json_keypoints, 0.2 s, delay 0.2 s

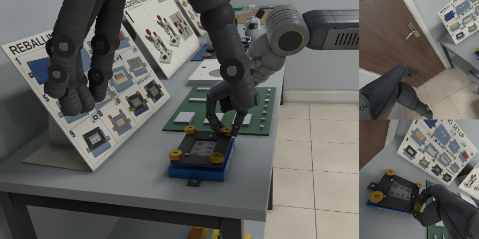R 403 -157 48, 0 0 -100, 96 -28 0, 15, tips 15 32 124, 23 62 125, 7 60 124, -11 43 56, -22 41 51. L 362 289 303, 0 0 -100, -100 0 0, 96, tips 15 12 123, 21 -106 124, 4 -106 125, -13 -107 122, -28 -104 102. Base. Camera 272 521 390, 30 -86 -41, -95 -29 -9
{"right": {"points": [403.1, -156.6, 168.5, 386.9, -151.8, 48.4, 420.0, -161.6, 48.5], "thumb": [15.3, 31.6, 123.6], "index": [22.6, 62.2, 124.8], "middle": [6.9, 60.2, 124.0], "ring": [-10.5, 43.0, 56.2], "little": [-22.0, 41.3, 51.2]}, "left": {"points": [362.4, 289.2, 422.6, 304.1, 289.4, 302.7, 420.1, 289.5, 302.4], "thumb": [15.0, 12.0, 123.1], "index": [21.1, -105.7, 124.2], "middle": [4.0, -106.2, 125.3], "ring": [-12.5, -106.9, 121.5], "little": [-28.1, -104.4, 102.2]}, "base": [0.0, 0.0, 0.000]}

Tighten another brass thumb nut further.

{"right": {"points": [404.7, -155.8, 168.9, 395.5, -152.1, 48.9, 414.3, -159.7, 49.0], "thumb": [22.2, 70.8, 103.5], "index": [20.2, 41.7, 115.7], "middle": [5.3, 43.3, 115.1], "ring": [-10.8, 43.3, 56.0], "little": [-21.3, 40.6, 51.5]}, "left": {"points": [362.7, 289.2, 422.5, 304.4, 289.5, 302.6, 420.4, 289.5, 302.3]}}
